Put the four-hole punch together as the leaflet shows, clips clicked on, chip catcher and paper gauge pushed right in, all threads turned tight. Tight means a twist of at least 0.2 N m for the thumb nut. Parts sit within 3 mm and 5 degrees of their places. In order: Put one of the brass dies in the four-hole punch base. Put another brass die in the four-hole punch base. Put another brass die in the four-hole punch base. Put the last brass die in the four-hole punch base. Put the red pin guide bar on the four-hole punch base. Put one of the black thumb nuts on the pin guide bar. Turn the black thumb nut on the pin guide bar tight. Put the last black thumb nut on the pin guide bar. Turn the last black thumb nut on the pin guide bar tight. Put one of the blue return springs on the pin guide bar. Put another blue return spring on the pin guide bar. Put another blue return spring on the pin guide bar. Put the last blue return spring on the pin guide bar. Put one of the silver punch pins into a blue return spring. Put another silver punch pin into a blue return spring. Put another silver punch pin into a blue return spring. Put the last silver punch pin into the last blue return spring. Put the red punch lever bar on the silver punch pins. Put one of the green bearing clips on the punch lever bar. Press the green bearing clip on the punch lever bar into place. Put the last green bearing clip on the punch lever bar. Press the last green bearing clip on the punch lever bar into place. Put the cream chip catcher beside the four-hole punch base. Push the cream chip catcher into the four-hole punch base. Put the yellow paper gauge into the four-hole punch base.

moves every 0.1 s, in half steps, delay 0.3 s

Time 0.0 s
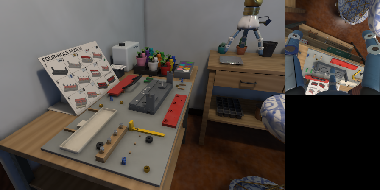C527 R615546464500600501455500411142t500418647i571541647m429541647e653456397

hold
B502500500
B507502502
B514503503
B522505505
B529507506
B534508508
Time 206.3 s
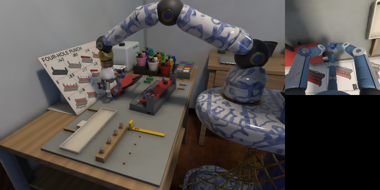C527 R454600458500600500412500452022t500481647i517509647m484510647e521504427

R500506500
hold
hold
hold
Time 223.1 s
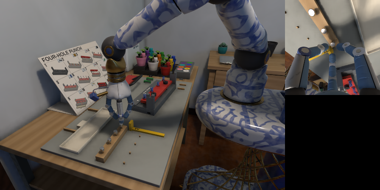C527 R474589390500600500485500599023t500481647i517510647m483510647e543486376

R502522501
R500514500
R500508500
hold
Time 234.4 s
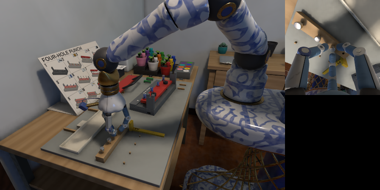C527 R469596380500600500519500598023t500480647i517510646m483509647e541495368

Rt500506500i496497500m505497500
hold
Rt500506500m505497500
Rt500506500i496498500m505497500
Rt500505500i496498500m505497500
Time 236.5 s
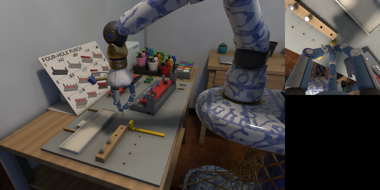C527 R478577397500600500525500597008t500489646i512507646m490506646e550480377

R548486598501510498500
R548490598501510498500
R549492597500508500500
R551492598500508500500
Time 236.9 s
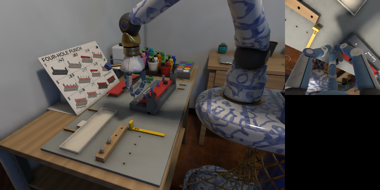C527 R489573417500600500531500595008t500489646i512507646m490506646e554473385

R547496596501508498500
R546500597501510498500
R548502598503510499500e488498537
R549504597502508501500e485502535
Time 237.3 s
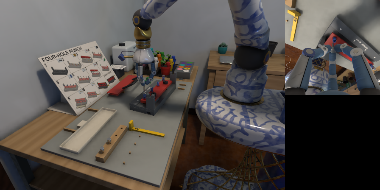C527 R498572435499600499536501593008t500489646i512507646m490506646e555470393

R546508593500508500500e480506539
R541512585501508498500e478508543
R532514569501506498500e482508536
R521512544502504501500e487508523
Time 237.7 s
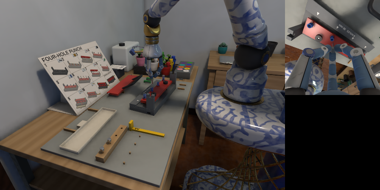C527 R508572455500600500542500591008t500489646i512507646m490506646e553469401

R510506519e493504508
Re497500501
R500498500501500498500
R500500500
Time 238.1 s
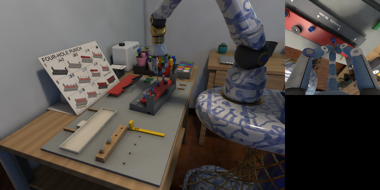C527 R515575470500600500546500589008t500489646i512507646m490506646e549471409

hold
R501502498501500503500
R503504495500500504500
R503506495500500504500
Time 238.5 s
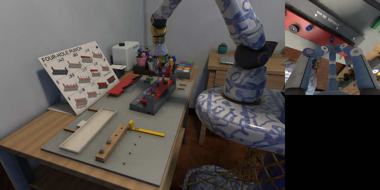C527 R516575471500600500546500589008t500489646i512507646m490506646e549471409

R501508498
R500508500499500502500
R500508500
R500508500
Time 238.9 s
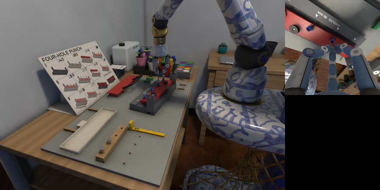C527 R516576470498600500546501589008t500489646i512507646m490506646e550470409

R500510500
R500512500
R500514500
R502516501
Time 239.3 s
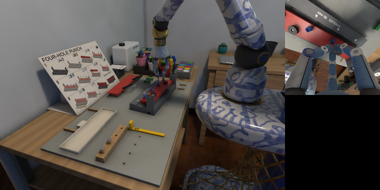C527 R516578470497600500546501589008t500489646i512507646m490506646e549470410

R502518501
R502518501
R500518500
R500516500
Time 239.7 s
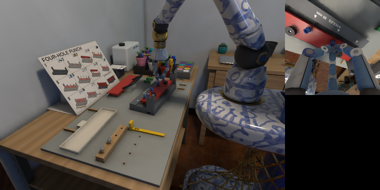C527 R516581470497600500546501589008t500489646i512507646m490506646e547472411

R500514500
R500508500
hold
hold
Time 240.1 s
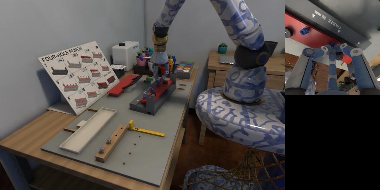C527 R516585470497600500546501589008t500489646i512507646m490506646e546473412

Rt500505498i494496497m506496497
Rt500500501i499500500m501500500
Rt500499500i501500500m499500500
Rt500499499i501501500m499501500
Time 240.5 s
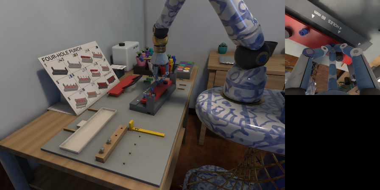C527 R516586470497600500546502589008t500489646i512506646m490506646e545473412

Rt500498499i502501500m498501500
Rt500497500i502502500m498502500
Rt500494500i505503500m495503500
Ri503502500
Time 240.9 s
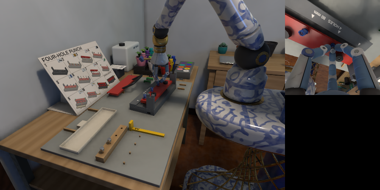C527 R516586470497600500546501589012t500487647i513507646m488507647e545473412

Rt500497500i501501500
hold
hold
hold
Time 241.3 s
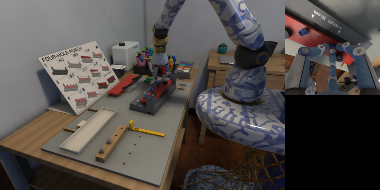C527 R516586470497600500546501589023t500481647i517510646m483510647e545473412

R499484497
R496460491
R484444468500502500500
R469448437501504498500
R459462415501506498500
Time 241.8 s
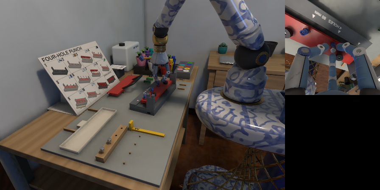C527 R516584470497600500546501589023t500481647i517510646m483510647e546473412

R453474404499506497500
R452486402498508499500e514504443
R450494398498508499500
R450498398500506500500
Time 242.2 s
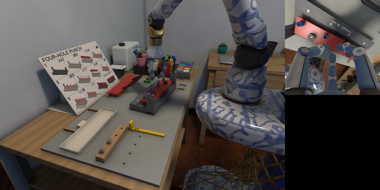C527 R509574456498600501549501587023t500481647i516510646m483510647e553469403

R451502399500506500500
R451506399498506499500
R450508401498506499500
R452510402500506500500
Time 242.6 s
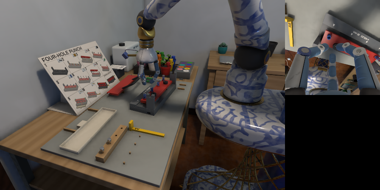C527 R498573434498600501554500584023t500481647i516510646m483510647e555470391

R453514400500508500500e487534449
R450518401498508499500e485540450
R449520402497506501500e482542455
R451524403499506502500
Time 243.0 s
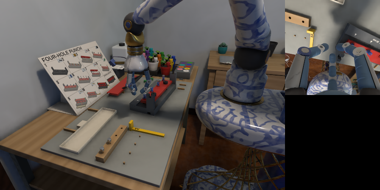C527 R488575413499600501558500582023t500481647i516510646m483510647e554475381

R452526402499506502500
R453532404500506500500
R453536409500506500500
R458536419497506501500
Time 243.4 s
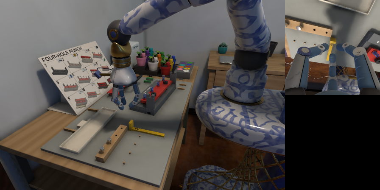C527 R477579392500600501562499579023t500481647i516510646m483510647e550484371

R466532435497504501500
R478524458499504502500
R490512481499502502500
hold
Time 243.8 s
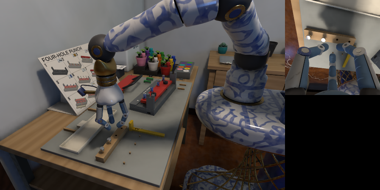C527 R468587374501600501565499576023t500481647i516510646m483510647e544495364

hold
hold
hold
R498512499
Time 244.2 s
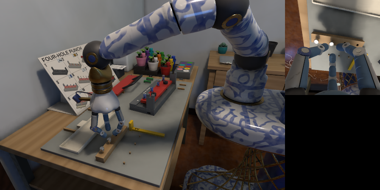C527 R466589370500600500566500575023t500481647i516510646m483510647e543499363

R496524495
R498528496
R498524499
R500520500
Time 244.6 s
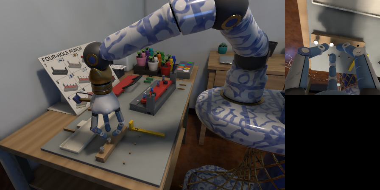C527 R466591369500600500566500575023t500481647i516510646m483510647e542500363

R500516500
R502508501
hold
R500500500
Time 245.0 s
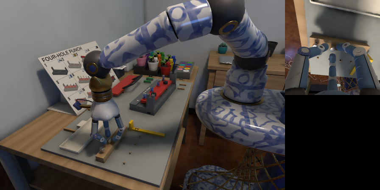C527 R465596369500600500566500575023t500481647i516510646m483510647e541502362

hold
Rt500503500i498499500m503498500
Rt500505500i496498500m504497500
Rt500505500m505497500
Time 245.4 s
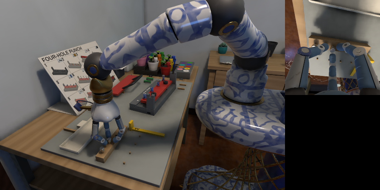C527 R466596369500600500566500575023t500481647i516510646m483510647e541503362

Rt500505500i496498500m505497500
Rt500505500i496497500m505497500
Rt500505500i496497500m505497500
Rt500502499i497498499m504498498
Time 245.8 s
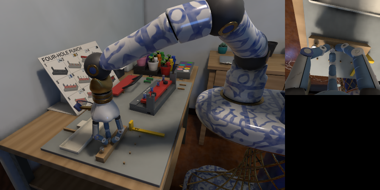C527 R465596369500600500566500575013t500486647i513508646m488507647e541503362

Rt500505496i493496495m508495494
Rt500509494i488493492m512493491
Rt500510494m513493492
R500494500t500509495m512494493
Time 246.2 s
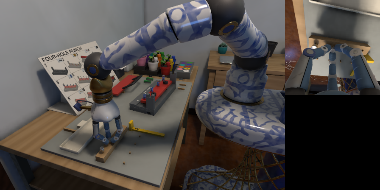C527 R466596369500600500566500575010t500487647i512507647m489506648e541503362

R500474500t500509496
R502452504e512482500
R511434522500502500500
R521428544500504500500
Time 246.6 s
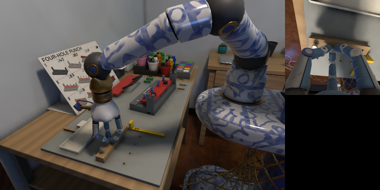C527 R465596369500600500566500575008t500488646i511507646m490506646e541503362

R534436570500506500500
R543454586501508498500
R546468593501510498500
R546474597501510498500
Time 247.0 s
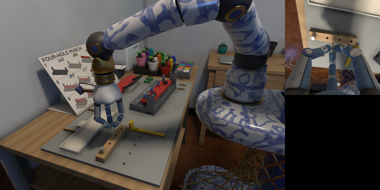C527 R468582375499600500567501574008t500488646i511507646m490506646e545496364

R547478600501510498500e517464530
R549482601501510498500e516468529
R550486599501510498500e512470532
R549488601501510498500e507472536
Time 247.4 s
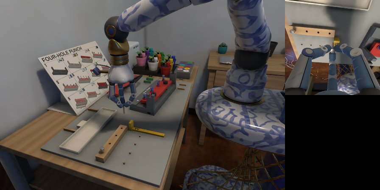C527 R478575395500600500572501569008t500488646i511507646m490506646e550484370

R549492601501510498500e504476537
R549494601501510498500e502480538
R550498599500510500500e498482540
R549502601502510501500
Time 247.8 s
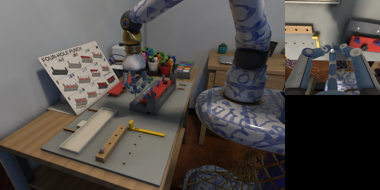C527 R489572416500600500577500564008t500488646i511507646m490506646e553477377

R546506597503510499500
R545510592501510498500
R538514579501508498500
R528514560
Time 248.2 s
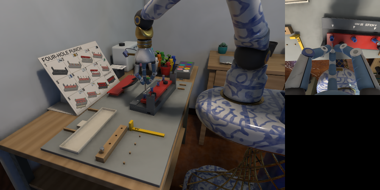C527 R499572437499600500582501558008t500488646i511507646m490506646e553473386

R516508532502502501500
R506502510
hold
R498500499501500498500
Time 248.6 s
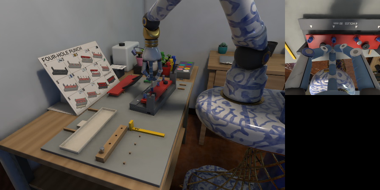C527 R507575452500600500584500554008t500488646i511507646m490506646e549473395

hold
R500500500
hold
R501502498501500503500
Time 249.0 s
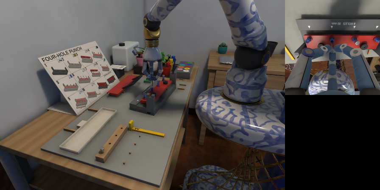C527 R507575453500600500584500554008t500488646i511507646m490506646e549473395

R499506497501500507500
R501508498
R500510500m511494494
R500510500
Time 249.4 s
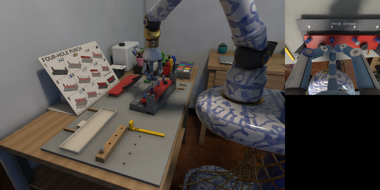C527 R507576452498600501584501554008t500488646i511507646m490506646e550472395

R500508500
R500508500
R500510500
R500512500
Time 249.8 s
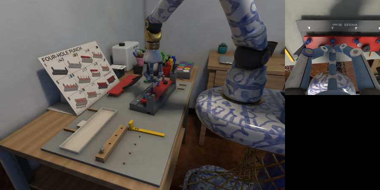C527 R507578452497600501584502554009t500488646i511507646m490506646e549472396

R500516500
R500518500
R500518500
R500518500
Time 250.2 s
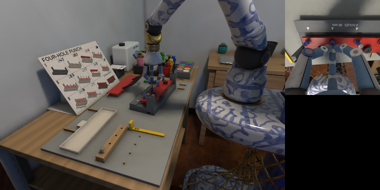C527 R507580452497600501584502554009t500488646i511507646m490506646e548473396

R500518500
R500514500
R500510500
hold
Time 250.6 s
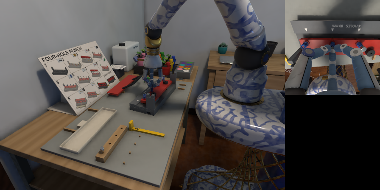C527 R507585452497600501584502554009t500488646i511507646m490506646e545475397

hold
Rt500507497i492495496m508495496
Rt500502499i497498499m503498499
Rt500499500i501500500m499500500
Rt500499500i501501500m499501500
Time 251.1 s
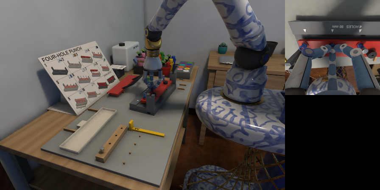C527 R507586452497600501584502554009t500488646i511507646m489506646e545475397

Rt500498500i502501500m499501500
Rt500498500i502501500m498501500
Rt500495500i504502500m496503500
Rm496503500
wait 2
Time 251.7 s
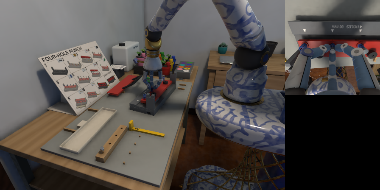C527 R507586452497600501584502554014t500485647i513508646m487507647e545476397

hold
hold
R501496498
R496474491
R490452476500496500500e527486476
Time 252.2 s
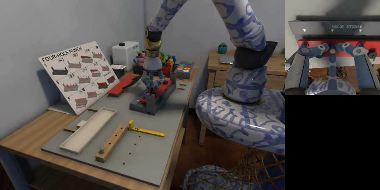C527 R507586452497600501584502554022t500481647i517510646m484510647e545476397

R475450447500492500500
R459462417501488498500
R452476402501486498500
R452484397501486498500
